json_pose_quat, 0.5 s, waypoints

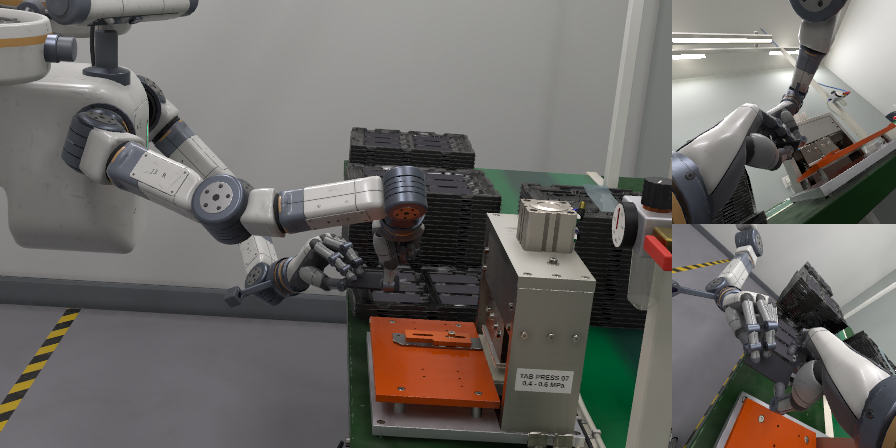R 520 -255 95, 4 18 -98, -1 98 18, 31, tips 16 15 107, 16 79 107, 6 44 74, -10 40 66, -22 39 59. L 471 -253 91, 73 -67 -14, -7 14 -99, 0, tips 15 -40 123, 24 -54 125, 6 -56 125, -10 -42 56, -22 -42 51. Camera 416 -1742 620, 2 96 -29, 100 0 6
{"right": {"position": [0.520, -0.255, 0.095], "rotation": [0.020, -0.005, 0.996, 0.092], "gripper": 0.031, "thumb": [0.016, 0.015, 0.107], "index": [0.016, 0.079, 0.107], "middle": [0.006, 0.044, 0.074], "ring": [-0.010, 0.040, 0.066], "little": [-0.022, 0.039, 0.059]}, "left": {"position": [0.471, -0.253, 0.091], "rotation": [0.279, -0.282, 0.702, -0.592], "gripper": 0.000, "thumb": [0.015, -0.040, 0.123], "index": [0.024, -0.054, 0.125], "middle": [0.006, -0.056, 0.125], "ring": [-0.010, -0.042, 0.056], "little": [-0.022, -0.042, 0.051]}}

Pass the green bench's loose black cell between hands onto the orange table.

{"right": {"position": [0.501, -0.251, 0.082], "rotation": [0.013, -0.012, 0.987, 0.162], "index": [0.016, 0.079, 0.108], "little": [-0.021, 0.039, 0.059]}, "left": {"thumb": [0.017, -0.053, 0.118], "index": [0.021, -0.043, 0.121], "middle": [0.006, -0.050, 0.122]}}
